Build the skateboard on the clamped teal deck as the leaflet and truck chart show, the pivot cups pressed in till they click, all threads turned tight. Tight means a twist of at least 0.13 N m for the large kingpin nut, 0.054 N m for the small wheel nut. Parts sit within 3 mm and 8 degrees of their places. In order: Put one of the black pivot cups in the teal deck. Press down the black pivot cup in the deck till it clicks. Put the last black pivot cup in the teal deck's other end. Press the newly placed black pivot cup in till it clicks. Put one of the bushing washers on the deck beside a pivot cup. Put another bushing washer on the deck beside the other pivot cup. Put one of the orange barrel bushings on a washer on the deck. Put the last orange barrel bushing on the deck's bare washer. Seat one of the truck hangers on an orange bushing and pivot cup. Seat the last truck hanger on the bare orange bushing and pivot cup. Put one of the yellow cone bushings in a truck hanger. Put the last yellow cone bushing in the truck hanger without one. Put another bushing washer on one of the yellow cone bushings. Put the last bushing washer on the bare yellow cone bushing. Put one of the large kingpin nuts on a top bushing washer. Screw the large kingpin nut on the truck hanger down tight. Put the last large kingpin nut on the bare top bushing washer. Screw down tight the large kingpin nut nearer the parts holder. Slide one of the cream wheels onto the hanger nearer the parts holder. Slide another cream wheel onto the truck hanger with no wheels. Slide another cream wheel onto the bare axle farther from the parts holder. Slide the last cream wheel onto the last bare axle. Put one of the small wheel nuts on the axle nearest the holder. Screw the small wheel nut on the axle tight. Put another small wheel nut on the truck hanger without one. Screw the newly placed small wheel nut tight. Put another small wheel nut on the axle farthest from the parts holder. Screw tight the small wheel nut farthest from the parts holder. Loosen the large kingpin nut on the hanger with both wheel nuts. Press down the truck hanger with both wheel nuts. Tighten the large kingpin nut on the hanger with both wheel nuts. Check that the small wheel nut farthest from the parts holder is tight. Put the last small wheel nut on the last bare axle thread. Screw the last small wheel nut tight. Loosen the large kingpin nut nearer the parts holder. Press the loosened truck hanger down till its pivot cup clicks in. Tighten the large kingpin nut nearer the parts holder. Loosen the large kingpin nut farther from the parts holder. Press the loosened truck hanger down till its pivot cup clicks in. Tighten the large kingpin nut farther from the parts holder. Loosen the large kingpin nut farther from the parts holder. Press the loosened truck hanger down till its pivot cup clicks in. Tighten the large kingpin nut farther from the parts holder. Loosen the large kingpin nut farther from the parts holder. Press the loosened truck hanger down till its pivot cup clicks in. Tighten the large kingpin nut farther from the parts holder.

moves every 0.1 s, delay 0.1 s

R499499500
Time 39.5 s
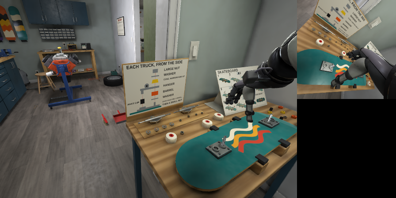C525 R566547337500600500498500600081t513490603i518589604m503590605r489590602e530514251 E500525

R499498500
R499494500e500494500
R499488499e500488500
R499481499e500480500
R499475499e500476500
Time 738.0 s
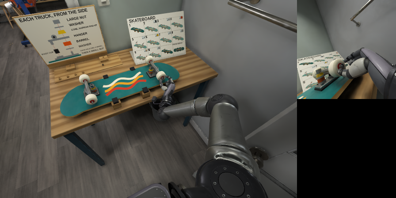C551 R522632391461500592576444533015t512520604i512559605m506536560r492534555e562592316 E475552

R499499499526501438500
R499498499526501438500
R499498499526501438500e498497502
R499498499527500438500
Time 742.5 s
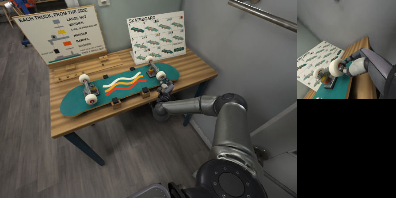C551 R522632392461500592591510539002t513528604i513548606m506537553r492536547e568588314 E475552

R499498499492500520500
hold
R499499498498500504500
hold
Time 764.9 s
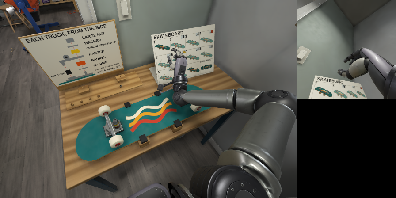C551 R526588384467503594534407515015t512520604i513559605m505537562r492534555e586572302 E475552

R510519483488505465500
R511519482484498465500
R511518483482491468500
R511518484480485470500
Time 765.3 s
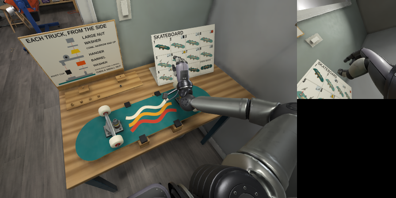C551 R530595379480525595498403525015t512520604i513559605m505537562r492534555e594575292 E475552

R511517486480480473500
R510515487480476475500
R510513488482475478500
R510512490483474480500
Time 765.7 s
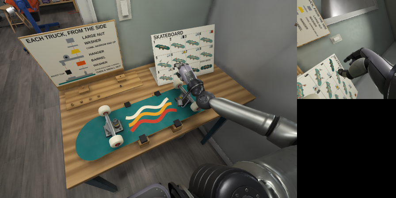C551 R534602374476552582461417541015t512520604i513559605m505537562r492534555e602581275 E475552

R509513491484473481500
R508513492484471482500
R506513492485468482500
R505511492486466482500
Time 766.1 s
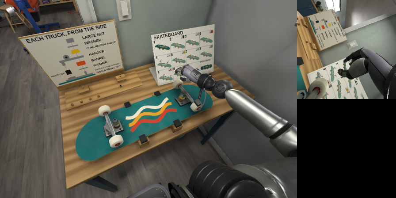C551 R537607371468572562432437538015t512520604i513559605m505537562r492534555e601588271 E475552

R505510492488465482500
R505509492489465483500
R505509493490465483500
R505508493491465483500
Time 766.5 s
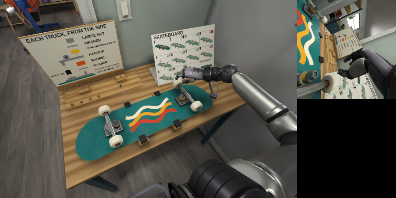C551 R539612367465586537411457514015t512520604i513559605m505537562r492534555e599583280 E475552

R504508494492465483500
R504508494494465484500
R503508494495464484500
R502508494496464484500
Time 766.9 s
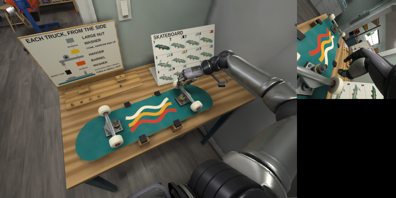C551 R541615365472595515405475479015t512520604i513559605m505537562r492534555e592568295 E475552

R502508494497463484500
R501508494497463484500
R502510493498463484500
R502513493500464485500
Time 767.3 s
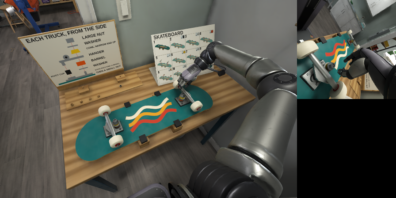C551 R543618362486599503419490442015t512520604i513559605m505537562r492534555e579559307 E475552

R501511494500472489500
hold
R500502498500493497500
hold
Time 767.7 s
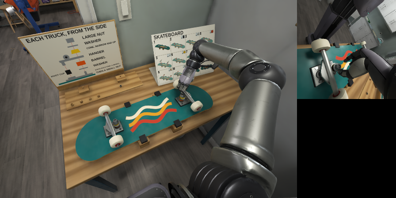C551 R544622360499600500442499418015t512520604i513559605m505537562r492534555e570558313 E475552

hold
hold
R498503499
R498506498500504500500
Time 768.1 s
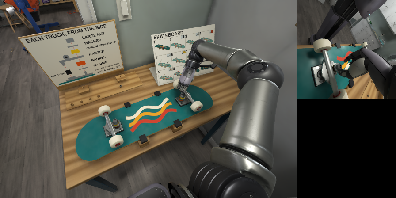C551 R544622360500600500444500417015t512520604i513559605m505537562r492534555e570557313 E475552

R498507498500522500500
R499506499500542500500e532506479
R500503499501557500500e546509467
R501500499501563500500
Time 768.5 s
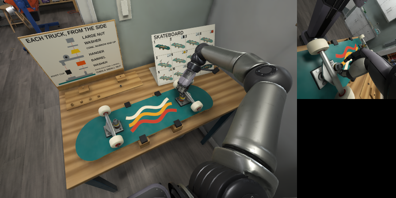C551 R544625360501600500423500436015t512520604i513559605m505537562r492534555e574558311 E475552

R500499498500565500500
R499499498500566501500
R496500498500566501500
R495499500501566502500e527570453
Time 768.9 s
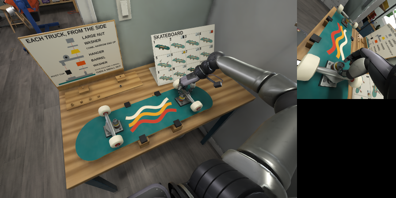C551 R545625360502600500400502505015t512520604i513559605m505537562r492534555e590565296 E475552

R496498501501566501500e515558462
R499498502501567501500e509538469
R500498501501567500500
R500498501501567501500
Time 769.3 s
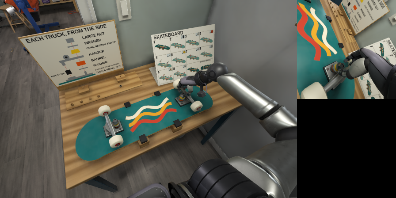C551 R544625360501600499431501572015t512520604i513559605m505537562r492534555e598584283 E475552

R500498500501566500500
R500498501501566500500
R500499501501566500500
R500499501502567500500
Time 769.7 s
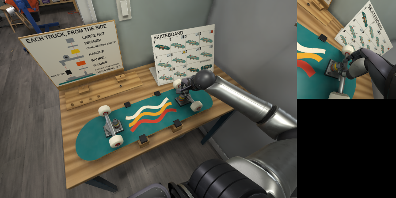C551 R544625360500600498499502600015t512520604i513559605m505537562r492534555e598583283 E475552

R500499500502567500500
R500498500501567499500
R500498500501567499500
R498498500501566499500
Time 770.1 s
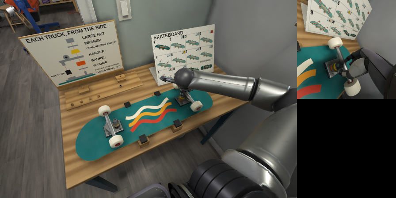C551 R544625360500600499568501573015t512520604i513559605m505537562r492534555e590564297 E475552

R498499499501566499500
R498499499500562500500
R498502499500545500500
R498505499
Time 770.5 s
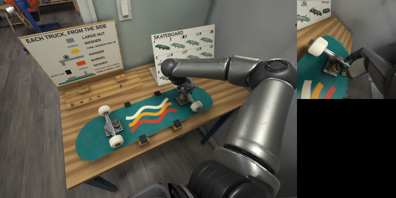C551 R545625360500600500600500508015t512520604i513559605m505537562r492534555e574553310 E475552

R499505499500509500500
hold
hold
hold
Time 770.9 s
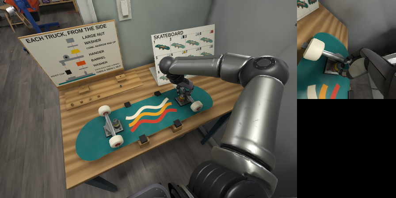C551 R544627360500600500600500494015t512520604i513559605m505537562r492534555e569553312 E475552

R500500499500499500500t501503500i500496500
R501501499500498500500t501504500
Ri500496500
R500500499500498500500t500503500i500495500
R500500499500498500500t500503500
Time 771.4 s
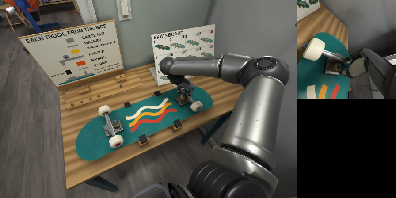C551 R545627360500600500600500496010t513523604i513555605m505537562r492534555e569554312 E475552

R500499499500496500500t500498500i500495500
R500499499501490500500i501495500e508503496
R500499499501482500500i501495500
R499499499500474500500t500506499i501494498
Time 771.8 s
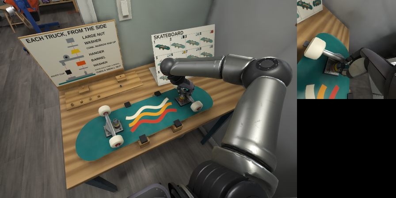C551 R545627360500600500600500503009t513522604i513551606m505537562r492534555e570554312 E475552

R499499499500471500500t502520494i503482492m500500498r500500498
R498499499500478499500t504532486i506472483m500500497
Rt503534483i507469480r500500497
Rt501533484i507468480m500500497
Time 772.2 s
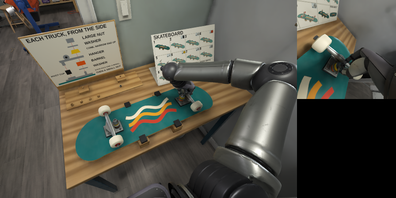C551 R545627360500600500595500531006t516525604i513549605m506537560r492534553e575554309 E475552

Rm500500497r500500498
Rr500500498
Rm500500497r500500498
R499499500500497501500
R499499500500492500500t499532484m500500498r500500498
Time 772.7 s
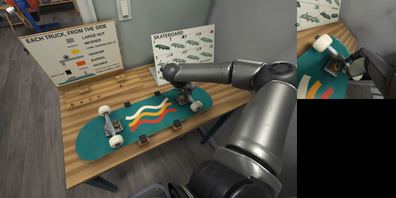C551 R545627360501600500595500532005t516525604i513549605m506537557r492534551e576554308 E475552

R499499500500491500500m500500498r500500498
R499499500500493500500
hold
Rt497532484m500501498r499501499
